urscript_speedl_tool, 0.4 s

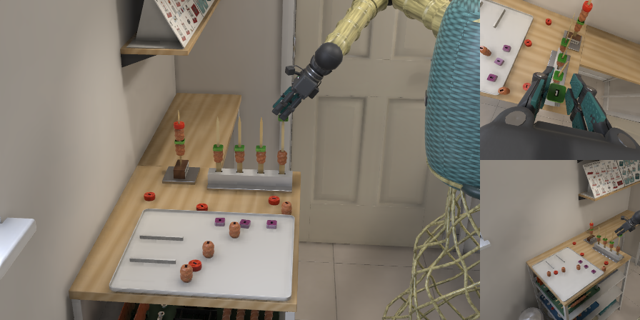R 132 768 1990, -61 79 6, 9 0 100, 33. Base. Camera 1049, 0 43 90, 100 0 0

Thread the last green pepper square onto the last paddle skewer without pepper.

speedl(in_tool([-0.076, 0.004, 0.098, 0.00, 0.00, 0.00]), a=5)
rq_move(203)
set_base([0.000, 0.000, 0.000])
